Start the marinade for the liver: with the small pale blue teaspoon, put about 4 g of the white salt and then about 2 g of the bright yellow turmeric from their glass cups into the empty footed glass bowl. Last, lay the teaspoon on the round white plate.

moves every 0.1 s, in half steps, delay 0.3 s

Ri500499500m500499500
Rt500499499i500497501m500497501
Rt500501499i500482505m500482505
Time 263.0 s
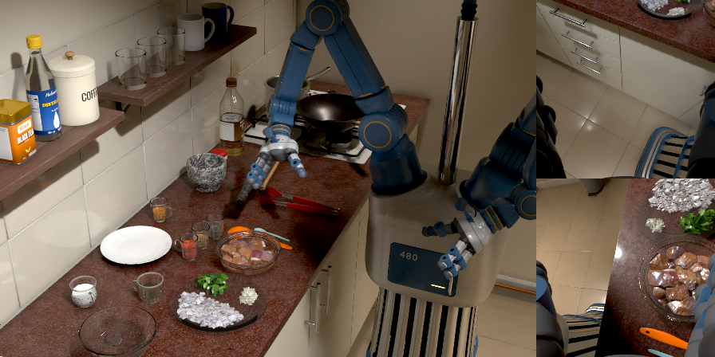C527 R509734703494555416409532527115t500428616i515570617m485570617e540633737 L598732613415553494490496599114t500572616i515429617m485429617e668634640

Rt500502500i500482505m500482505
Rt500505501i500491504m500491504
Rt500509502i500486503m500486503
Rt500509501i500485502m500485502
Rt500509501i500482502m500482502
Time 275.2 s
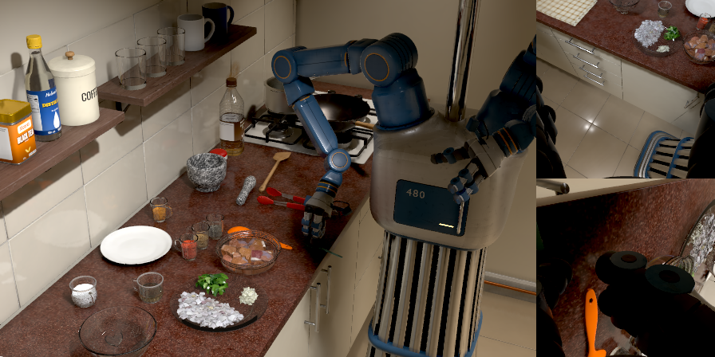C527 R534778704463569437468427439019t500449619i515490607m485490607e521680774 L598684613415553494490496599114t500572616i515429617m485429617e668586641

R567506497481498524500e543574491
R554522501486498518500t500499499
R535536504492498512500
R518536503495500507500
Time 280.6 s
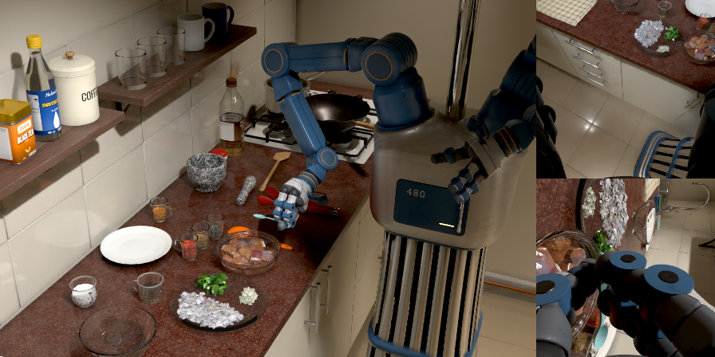C527 R509756687446535424472407477000t500474618i515490607m485490607e513674767 L598684613415553494490496599114t500572616i515429617m485429617e668586640

R401484454480518486500e485502474
R399484455480518486500e484504469
R399486458481518487500e484506466
R399486458482518486500e485506468
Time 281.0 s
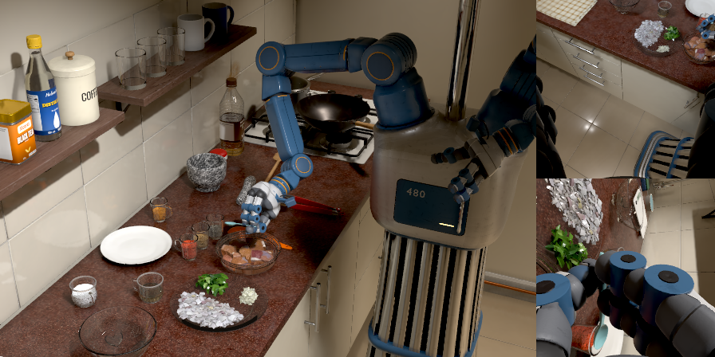C527 R484751675439529427459409499000t500474618i515490607m485490607e508673759 L598684613415553494490496599114t500572616i515429617m485429617e668586640

R399486458481518485500
R399486461480518486500
R398486462480518486500
R398488462480518486500
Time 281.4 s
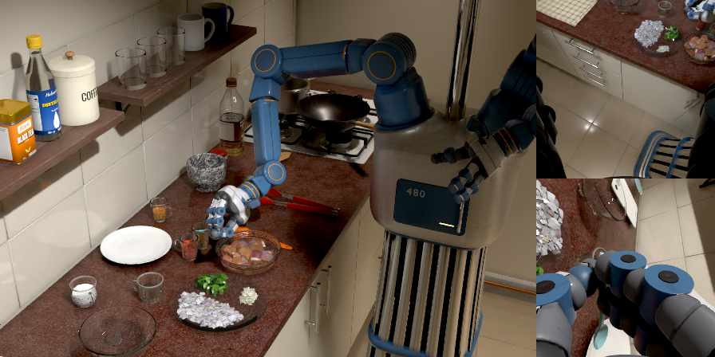C527 R462748665432526431450415518000t500474618i515490607m485490607e505675752 L598684613415553494490496599114t500572616i515429617m485429617e668586640

R398490462480518486500
R398490462481518485500
R403490465482518486500
R413492470484516488500
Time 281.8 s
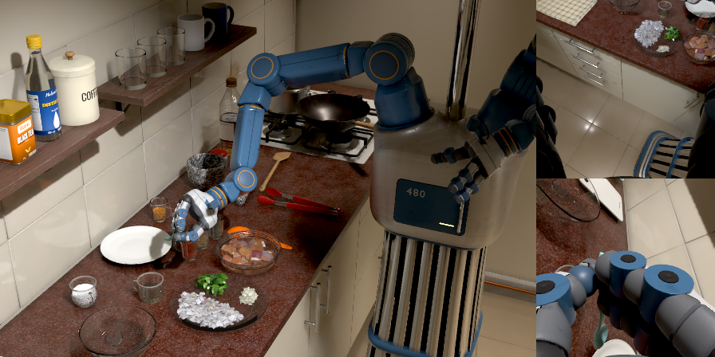C527 R442746658427523436446424535000t500474618i515490607m485490607e503678744 L598684613415553494490496599114t500572616i515429617m485429617e668586640

R432494477486512491500
R454496484492508494500
R475500493497504497500
R490500498499502498500
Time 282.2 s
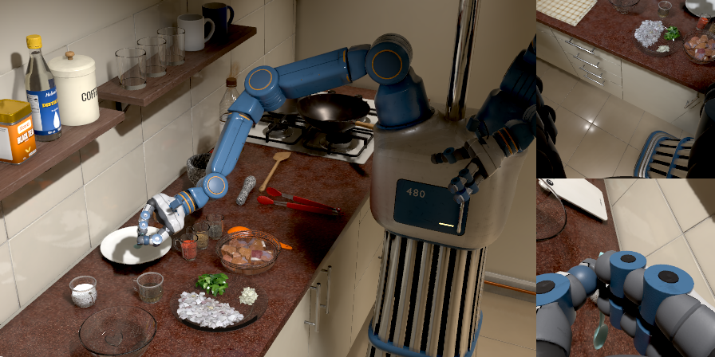C527 R420743650421522443444437553000t500474618i515490607m485490607e501684729 L598684613415553494490496599114t500572616i515429617m485429617e668586640

hold
hold
hold
L500500500
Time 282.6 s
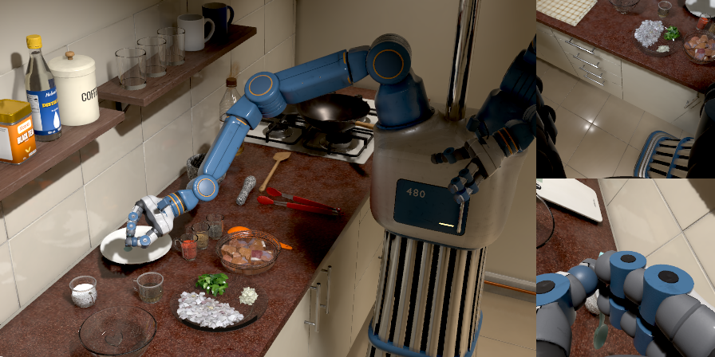C527 R417743648420522444444439556000t500474618i515490607m485490607e501685726 L598684613415553494490496599114t500572616i515429617m485429617e668586640

R501498502e501504507 L500504500
Re499506508 L500506500
L501508502
Re495500504 L501510502e501512502
Re495502504 L500514500e500516503
R500500500e495504507 L500518500e500518503
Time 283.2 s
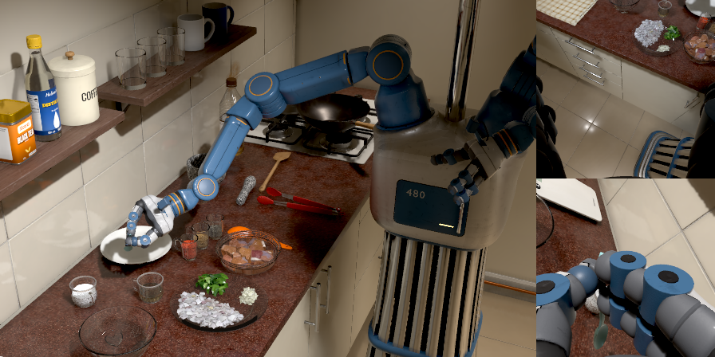C527 R417744649420523444444439555000t500474618i515490607m485490607e501686727 L598685612415553494490496599114t500572616i515429617m485429617e668587640

Re495502507 L500518500e500520500
Re495502507 L501522502e500522500
Re495504507 L501524502e500524500
Re494504508 L501526502e501526502
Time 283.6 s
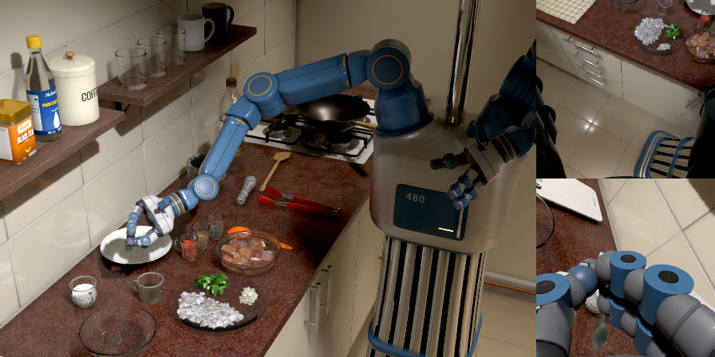C527 R417743648420523444444439555000t500474618i515490607m485490607e500686728 L598688612415553494490496599114t500572616i515429617m485429617e668590640

Re494504508 L500528500e501530502
Re494504508 L500530500e501532502
Re494504508 L500532500e500532500
Re495504507 L500534500e500534500
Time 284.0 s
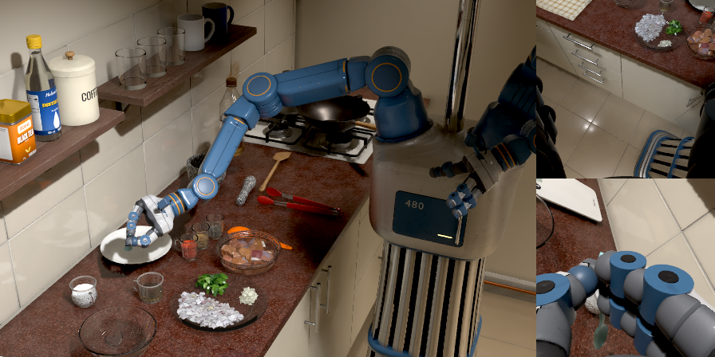C527 R417743648420523444444439555000t500474618i515490607m485490607e499687730 L598695613415553494490495599114t500572616i515429617m485429617e668597640

R500498500e495504507 L501536502e500536500
Re497504508 L501538502e501538502
Re497504508 L500538500e501540502
Re498506507 L500540500e500542500
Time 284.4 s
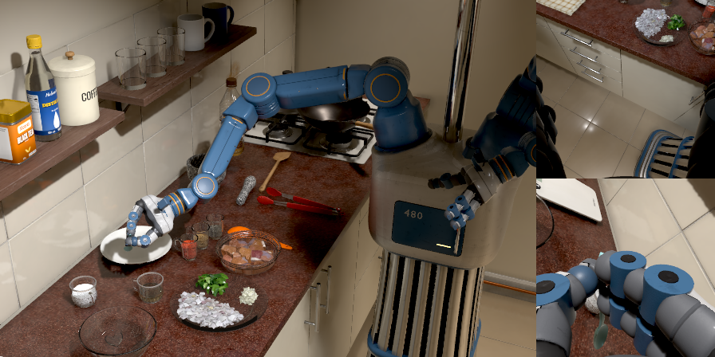C527 R417743649420523444444439555000t500474618i515490607m485490607e498688731 L598701612415553494490496599114t500572616i515429617m485429617e668603640

Re500504506 L500542500e499542498
Re498504504 L501544502e499542498
Re500506506 L501544502e499542498
Re501506504 L498544501e497542497
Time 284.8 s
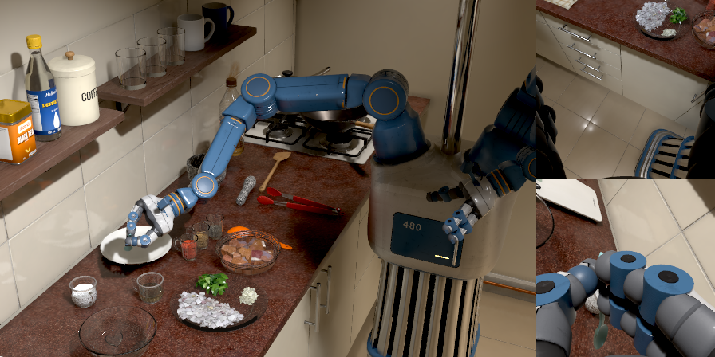C527 R417743648420523444444439555000t500474618i515490607m485490607e497689732 L598710612415553494490496599114t500572616i515429617m485429617e668612640

Re501504504 L498544501e499544496
Re503504503 L500546500e499544496
Re503506503 L503544500e499544498
Re504506502 L501542502e499542498
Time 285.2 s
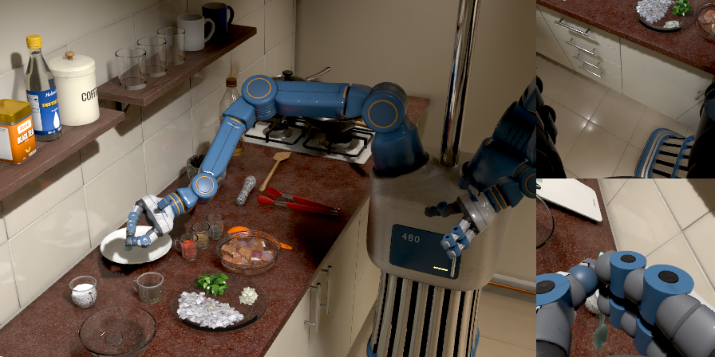C527 R417743649420523444444439555000t500474618i515490607m485490607e497690734 L598721613415553494490496599114t500572616i515429617m485429617e668623639

Re504506502 L500540500e500540500
Re504506502 L500540500e500540500
Re506508500 L500540500e500540500
Re506508500 L501540502e500540500
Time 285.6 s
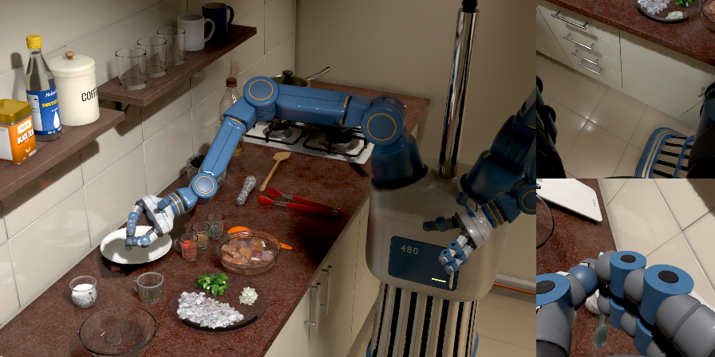C527 R417743648420523444444439555000t500474618i515490607m485490607e498692734 L598730613415553494490496599114t500572616i515429617m485429617e667633639

Re507508499 L501540502e500540500
Re507508499 L500538500e501540502
Re507508499 L500540500e500542500
Re510508499 L500540500e500540500
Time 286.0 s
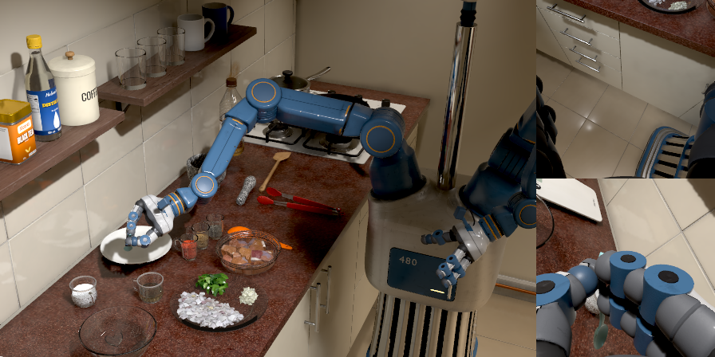C527 R417743648420523444444439555000t500474618i515490607m485490607e499693734 L598738613415553494490496599114t500572616i515429617m485429617e667639639

Re510508499 L501540502e500540500
Re510508499 L501538502e500540500
Re510510496 L500538500e500540500
Re511510498 L500538500e501540502
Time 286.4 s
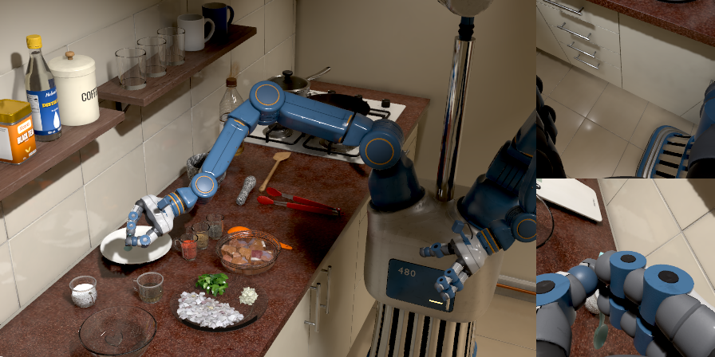C527 R417743648420523444444439555000t500474618i515490607m485490607e501695734 L598748613415553494490496599114t500572616i515429617m485429617e667650639

Re511510498 L500538500e501540504
Re513512497 L501534502e502538506
Re513512497 L501532502e504536507
Re513510497 L500530500e504534507
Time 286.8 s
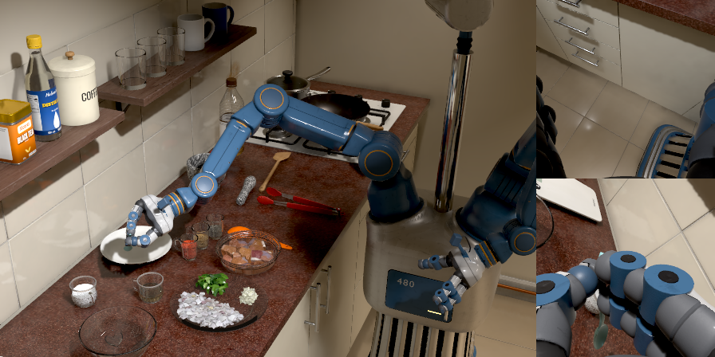C527 R417743648420523444444439555000t500474618i515490607m485490607e503697734 L598756613415553494490496599114t500572616i515429617m485429617e668657639

Re510510496 L500528500e503532503
R500500500e510510496 L500526500e500528500
Re507508496 L500524500e499524498
Re507508496 L500522500e499522498
